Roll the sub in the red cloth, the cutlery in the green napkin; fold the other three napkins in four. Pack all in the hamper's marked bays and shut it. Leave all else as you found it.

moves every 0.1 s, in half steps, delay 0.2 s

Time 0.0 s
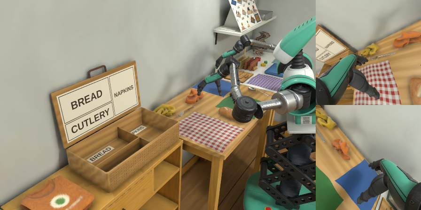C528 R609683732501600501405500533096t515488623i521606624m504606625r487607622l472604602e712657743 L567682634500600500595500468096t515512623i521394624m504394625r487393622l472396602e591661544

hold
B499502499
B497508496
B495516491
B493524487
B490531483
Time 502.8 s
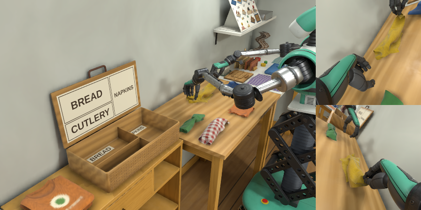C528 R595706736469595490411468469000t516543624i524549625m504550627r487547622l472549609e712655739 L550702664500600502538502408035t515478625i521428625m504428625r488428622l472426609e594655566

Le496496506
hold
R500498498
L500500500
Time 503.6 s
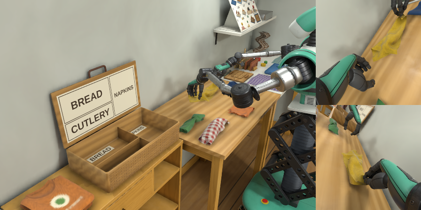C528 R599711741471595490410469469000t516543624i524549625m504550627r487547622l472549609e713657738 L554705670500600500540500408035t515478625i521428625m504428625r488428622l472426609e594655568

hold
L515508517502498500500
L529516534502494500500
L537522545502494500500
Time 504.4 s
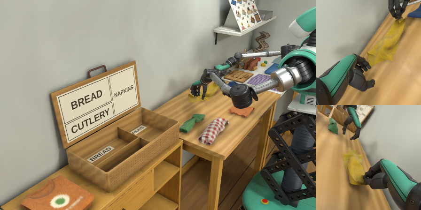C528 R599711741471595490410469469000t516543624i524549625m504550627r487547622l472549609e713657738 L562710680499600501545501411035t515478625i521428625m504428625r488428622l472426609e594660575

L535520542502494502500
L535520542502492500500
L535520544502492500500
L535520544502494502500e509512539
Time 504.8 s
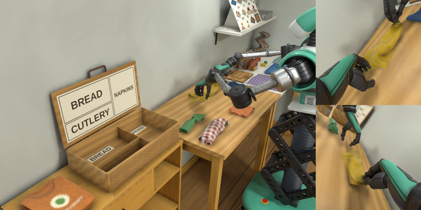C528 R599711741471595490410469469000t516543624i524549625m504550627r487547622l472549609e713657738 L570714689499600502549502413035t515478625i521428625m504428625r488428622l472426609e596664582

L533520540500494502500
L522510524
L509504509
hold
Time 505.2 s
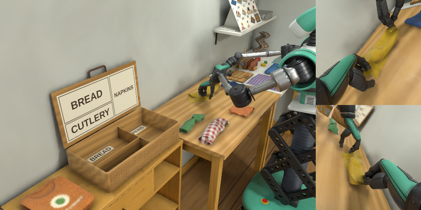C528 R599711741471595490410469469000t516543624i524549625m504550627r487547622l472549609e713657738 L576718697498600502553503415035t515478625i521428625m504428625r488428622l472426609e598666590

hold
L500508500
L500518502
L500522504
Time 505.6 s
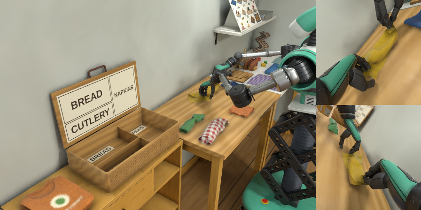C528 R599711741471595490410469469000t516543624i524549625m504550627r487547622l472549609e713657738 L576719697498600502553503415035t515478625i521428625m504428625r488428622l472426609e598666590

L500522504
L500522504
L500520504
hold
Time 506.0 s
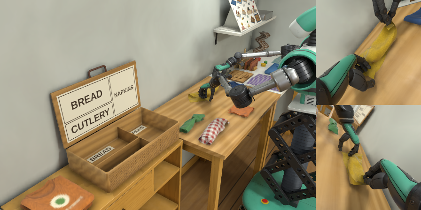C528 R599711741471595490410469469000t516543624i524549625m504550627r487547622l472549609e713657738 L576723698498600502553503415035t515478625i521428625m504428625r488428622l472426609e599668591

L500508500
hold
hold
Lt501498500
hold
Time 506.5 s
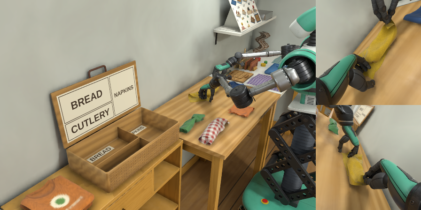C528 R599710741471595490410469469000t516543624i524549625m504550627r487547622l472549609e713657738 L576724698498600502553503415036t514479624i521428625m504428625r488428622l472426609e599668592

Lt501496500i500503500m500503500r500503500l500502500
L500508498t501494500i500505500m500505500r500505500l500505500
Li500505500m500505500r500505500
Lt501494500i500505500m500505500r500505500l500505500
Lt501493500i500505500m500505500r500505500l500505500
Li500506500m500505500r500505500l500506500
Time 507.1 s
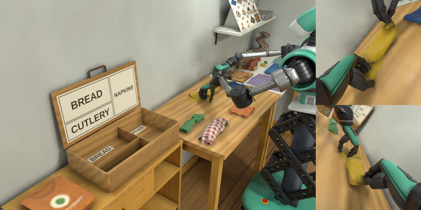C528 R599710741471595490410469469000t516543624i524549625m504550627r487547622l472549609e713657738 L576724698498600502553503415030t514478625i521433625m504433625r488433622l472430609e599668592

Lt501491499i500506500m500505500r500505500l500506500
Lt501490499i500506500m500505500r500505500l501506500
Li500506500m500505500r500505500l501506500
Lt500492500i500506500m500506500r500505500l500506500
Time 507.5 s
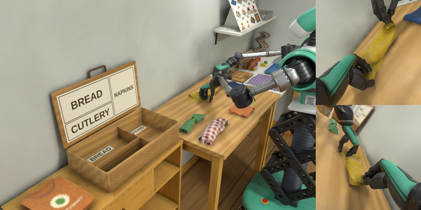C528 R599710741471595490410469469000t516543624i524549625m504550627r487547622l472549609e713657738 L576724698498600502553503415021t515476625i521440626m504439626r488439622l472438610e599668592

Lt500492500i500506500m500506500r500505500l500506500
Lt500491499i500507499m500506499r500506500l500506500
Lt501488498i500507498m500506499r500506500l500506500
Lt501488499m500505500r500506500
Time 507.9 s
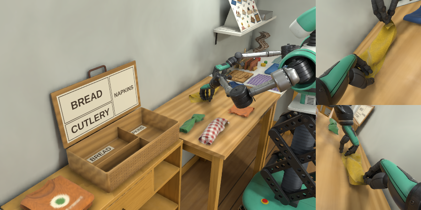C528 R599710741471595490410469469000t516543624i524549625m504550627r487547622l472549609e713657738 L576724698498600502553503415009t514472626i521447626m504447626r488446622l472446610e599668592

Lm500504500
Lt500492499
Lt500489499
hold
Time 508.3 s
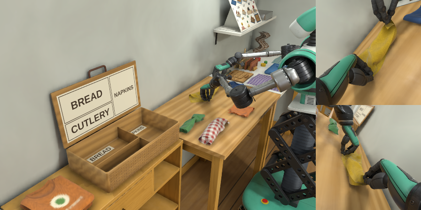C528 R599710741471595490410469469000t516543624i524549625m504550627r487547622l472549609e713657738 L576724698498600503553503415000t515463626i521452625m504453625r488453622l472451610e599668592

Lt501490497i499500500
Lt502482494i499507498m500504498
Lt503474490i499511496m501506497
Lt503475490i499513495m501506497
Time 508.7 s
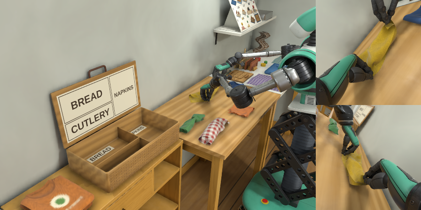C528 R599710741471595490410469469000t516543624i524549625m504550627r487547622l472549609e713657738 L576724698498600503553503415000t515458625i521450625m504453625r488453622l472451610e599668591

Lt503476490
L500508498
hold
L502508498
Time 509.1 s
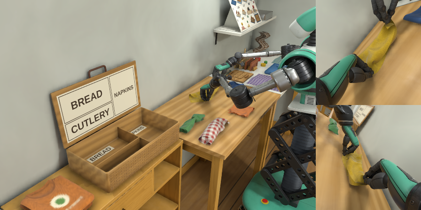C528 R599710741471595490410469469000t516543624i524549625m504550627r487547622l472549609e713657738 L576724698498600503553503415000t515455625i525452625m505454625r488453622l472451610e599669591

L502508496
hold
L502506496
hold
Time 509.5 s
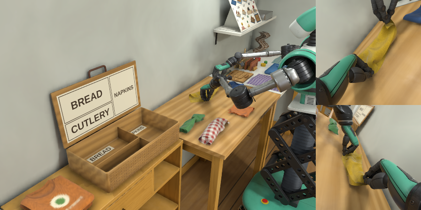C528 R599711741471595490410469469000t516543624i524549625m504550627r487547622l472549609e713657738 L576724698498600503553504415000t515454624i525452625m505454625r488453622l472451610e599669591

L502506496
L504506496
L502506496500500500500
L502506496
L502506494
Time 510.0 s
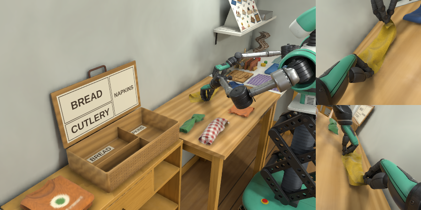C528 R599711741471595490410469469000t516543624i524549625m504550627r487547622l472549609e713657738 L577724698498600503553504415000t515453624i525452625m505454625r488453622l472451610e600669590

hold
L502506496
hold
hold
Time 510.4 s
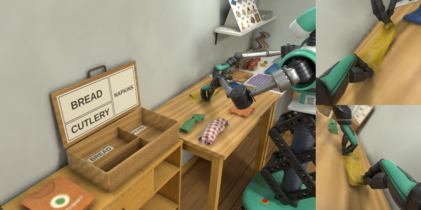C528 R599711741471595490410469469000t516543624i524549625m504550627r487547622l472549609e713657738 L577724697498600504553504415000t515452624i525452625m505454625r488453622l472451610e600669590

hold
L502504498
L500488498
L500472498
L498458498
L498454498m500506497
L498454500
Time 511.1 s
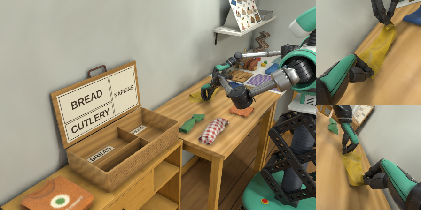C528 R599711741471595490410469469000t516543624i524549625m504550627r487547622l472549609e713657738 L577720697498600503553504415000t515452624i525453625m505454625r488453622l472451610e599667589

L500458500t500504501i496497501m500496501r500496500l500499500e488480499
L500474500m500496501l500496500
Lm500497500
hold
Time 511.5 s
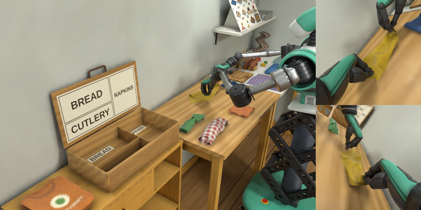C528 R599711741471595490410469469000t516543624i524549625m504550627r487547622l472549609e713657738 L576712697498600503553504415000t514453624i523450626m504452625r488451622l472450610e596664589

Lt501503500i500501499m500498500
Li500501500
Lt501503500m499498501
Li501499500
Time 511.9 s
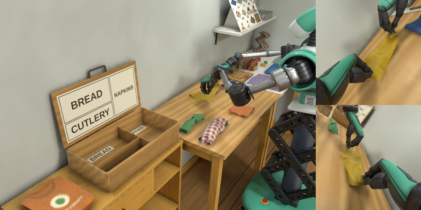C528 R599711741471595490410469469000t516543624i524549625m504550627r487547622l472549609e713657738 L576711697498600503553504415000t513454624i522450626m504451625r488449622l472447610e596664589

Lt501502499
Lt500503499m499497501
Lt500502500
Lt501499499m500499500
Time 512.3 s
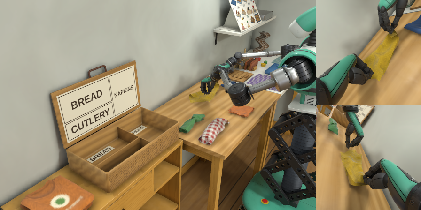C528 R599711741471595490410469469000t516543624i524549625m504550627r487547622l472549609e713657738 L576711697498600503553504415000t512457622i522452625m502448626r488449622l472447610e596664589

Lm500501500
hold
hold
Lm501501499
hold
Li501496501
Lm500502500
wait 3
Li501496501
Lm501502499
hold
Lt501499500
Lt501501500i501493502m500500499r500498500l500498500
L500504500t501511502i502485504m499493500r500492500l500493500
L500508500502500500500t501523501i502475503m500483500r500481500l500481500
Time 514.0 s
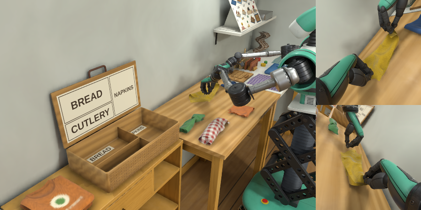C528 R599711741471595490410469469000t516543624i524549625m504550627r487547622l472549609e713657738 L576711697498600503553504415000t511458622i522452625m503449626r488448622l472446610e597664589

L502508502t501523501i501476500m501482500l500484500
L500508500502500502500m501487499r500491499
L500508500t501506500i498493498m501492500r500493500l501493499
L500510500t501501500i498498499
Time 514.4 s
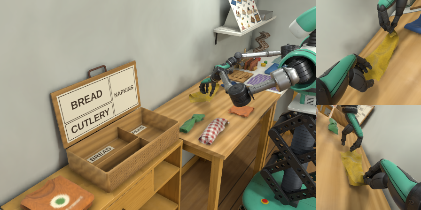C528 R599711741471595490410469469000t516543624i524549625m504550627r487547622l472549609e713657738 L576713697498600504553505415038t513481624i524426627m504430625r488431622l472429610e597665589

L502508502r500496500l500496500
L502508502502500502500i499501500m500499500
L500508502
L500508500t501499501
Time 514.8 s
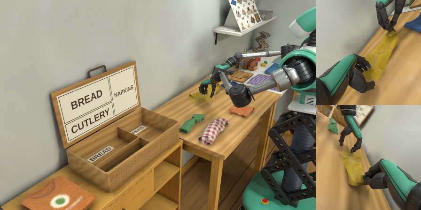C528 R599711741471595490410469469000t516543624i524549625m504550627r487547622l472549609e713657738 L577715698497600505553506415042t514482624i522424626m504426626r487425622l472423609e597666589

L500508500502500500500i500501500
L500508502
L500508502502500502500t501499500
L502506502
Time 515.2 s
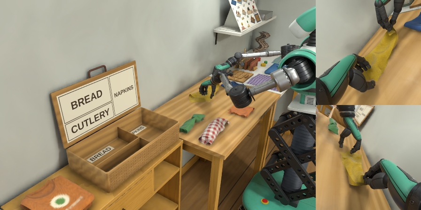C528 R599711741471595490410469469000t516543624i524549625m504550627r487547622l472549609e713657738 L576717698496600506553507415041t515481625i521425626m504426626r487425622l472423609e598667589

hold
hold
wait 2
L500508500
L500518498
